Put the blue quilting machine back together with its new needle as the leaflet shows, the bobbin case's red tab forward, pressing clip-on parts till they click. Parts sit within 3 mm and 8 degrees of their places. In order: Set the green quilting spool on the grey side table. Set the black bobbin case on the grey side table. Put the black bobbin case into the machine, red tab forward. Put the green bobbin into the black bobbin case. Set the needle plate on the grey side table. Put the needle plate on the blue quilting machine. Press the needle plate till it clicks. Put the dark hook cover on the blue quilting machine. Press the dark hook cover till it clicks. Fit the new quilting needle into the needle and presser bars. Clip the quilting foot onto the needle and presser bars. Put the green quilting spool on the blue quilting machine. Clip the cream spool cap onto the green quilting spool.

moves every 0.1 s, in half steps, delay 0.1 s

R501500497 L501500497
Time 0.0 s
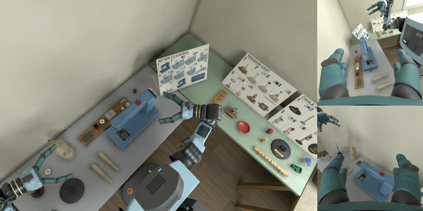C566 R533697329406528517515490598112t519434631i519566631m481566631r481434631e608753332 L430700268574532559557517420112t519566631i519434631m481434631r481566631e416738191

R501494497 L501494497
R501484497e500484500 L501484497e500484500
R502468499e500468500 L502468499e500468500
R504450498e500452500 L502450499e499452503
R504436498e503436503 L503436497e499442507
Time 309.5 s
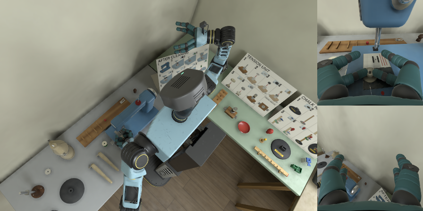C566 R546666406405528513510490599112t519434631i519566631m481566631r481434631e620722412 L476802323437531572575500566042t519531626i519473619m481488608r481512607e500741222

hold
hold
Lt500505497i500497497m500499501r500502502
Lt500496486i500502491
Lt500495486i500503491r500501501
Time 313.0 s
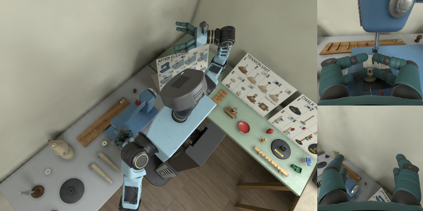C566 R546666406405528513510490599112t519434631i519566631m481566631r481434631e620722412 L477800323439531573577500564007t519512609i519488609m481487610r481513610e499739221

L532484493493544494500
L534488493491548495500
L536490492491550495500m500506496r500495496
L537492489490550496500r500494496
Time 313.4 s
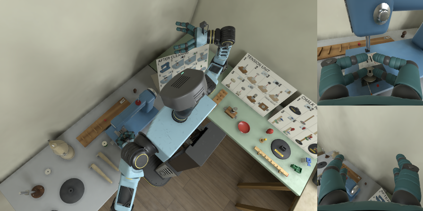C566 R546666405405528513510490599112t519434631i519566631m481566631r481434631e620722412 L482797322456535583588500547007t519512609i519488609m481487610r481513610e488732218

L537494489490550496500
L536496488488550496500m500507496
L536498488487550499500
L535498486487550499500r500494496
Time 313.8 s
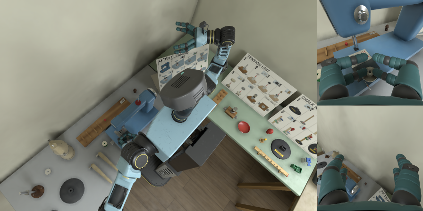C566 R546666405405528513510490599112t519434631i519566631m481566631r481434631e620722412 L488796321480541589598500522007t519512609i519488609m481487610r481512609e477725217

L535500486485550500500
L534502484485550500500
L534502484483550500500m500507495r500493496
L532504483484550502500
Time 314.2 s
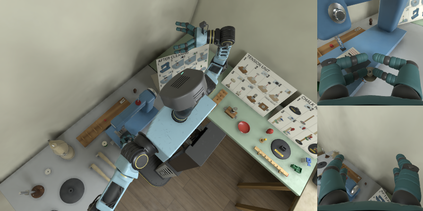C566 R546666405405528513510490599112t519434631i519566631m481566631r481434631e620722412 L495796319508549587600500491007t519512609i519488609m481488609r481512609e466717220

L532506483484548502500
L531508481483548505500m500508495
L529510482483548507500r500493495e464486523
L528510478481548508500e462488528
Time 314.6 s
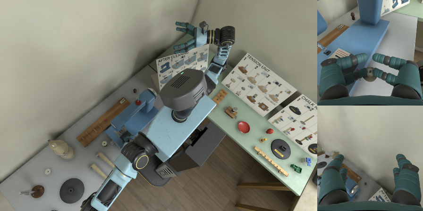C566 R546666406405528513510490599112t519434631i519566631m481566631r481434631e620722412 L500797316526556579595500468007t519512609i519488609m481488609r481512609e462715222

L525512477482548509500e466492527
L523512478480548510500r500492495
L523514478481548512500
L521514476482546514500m500508495
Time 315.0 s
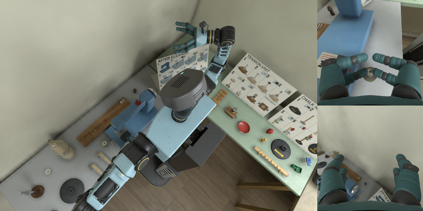C566 R546666406405528513510490599112t519434631i519566631m481566631r481434631e620722412 L504800312542565564583500445007t519512609i519488609m481488609r481512609e457713225

L517514478484542513500
L509510485
hold
Lm500509495
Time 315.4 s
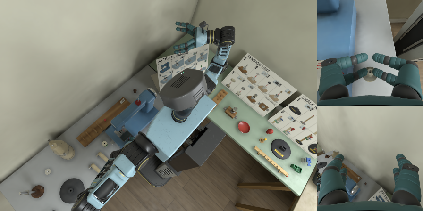C566 R546666406405528513510490599112t519434631i519566631m481566631r481434631e620722412 L507802309550573547568500427007t519512609i519488609m481488609r481512609e457715227

L501500497500502500500
Lr500491495
Lm500509494
hold
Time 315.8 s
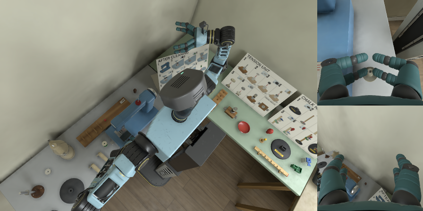C566 R546666406405528513510490599112t519434631i519566631m481566631r481434631e620722412 L507802308551573545567500425007t519512609i519488609m481488610r481512609e457716227

hold
Lr500491494
L502500499
Lm500509493
L504498500
hold
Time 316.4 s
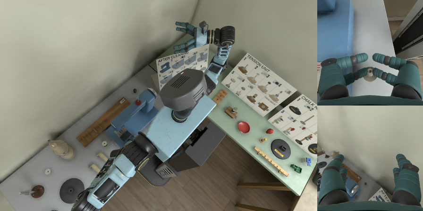C566 R546666406405528513510490599112t519434631i519566631m481566631r481434631e620722412 L508802308551573545567500425007t519512609i519488609m481488610r481512610e457716227

L502498499r500490493
Lm500509493
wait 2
L503506492496512506500
L507510486492526512500
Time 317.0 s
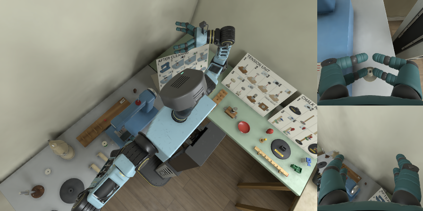C566 R546666406405528513510490599112t519434631i519566631m481566631r481434631e620722412 L508802308551573545567500425007t519512609i519488609m481488609r481512610e457716227

L509516479490538517500
L508518477488542518500m500510493
L505518476487544521500
L505518476488544522500
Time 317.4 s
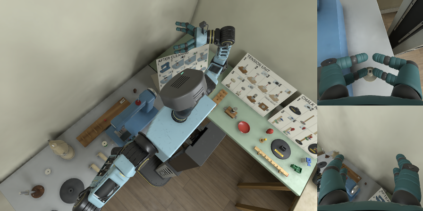C566 R546666406405528513510490599112t519434631i519566631m481566631r481434631e620722412 L509804306552579533553501416007t519512609i519488609m481488609r481512610e457719228

L501518476488546524500r500489492
L501518476491544525500
L497518477493544525500
L495518476493544526500
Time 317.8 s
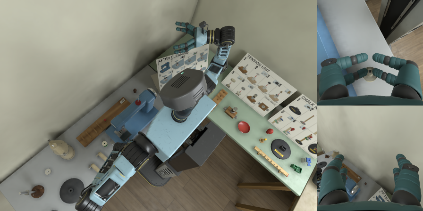C566 R546666406405528513510490599112t519434631i519566631m481566631r481434631e620722412 L509808301546587514528500404007t519512609i519488609m481488609r481512609e458725230

L493518477496544528500
L491518478496544528500
L490518480499542529500
L488516481499542529500
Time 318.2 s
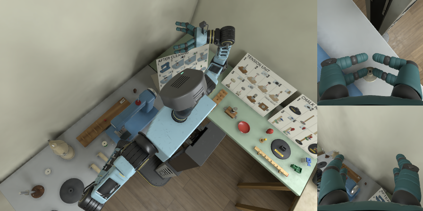C566 R546666406405528513510490599112t519434631i519566631m481566631r481434631e620722412 L508811297535594502504501400007t519512609i519488609m481488609r481512609e460730232

L484516483501542530500m500510492
L482516483503542529500
L481514484505542528500r500489492
L481514484507542527500
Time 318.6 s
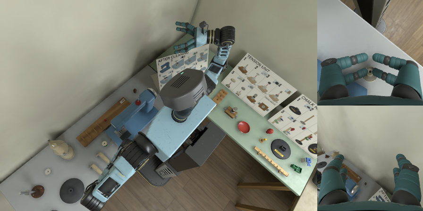C566 R546666406405528513510490599112t519434631i519566631m481566631r481434631e620722412 L505814295522598497484501401007t519512609i519488609m481488609r481512609e461732233

L479514485509542529500
L479514487509542529500
L478514488511542528500m500511492
L477512490513542527500
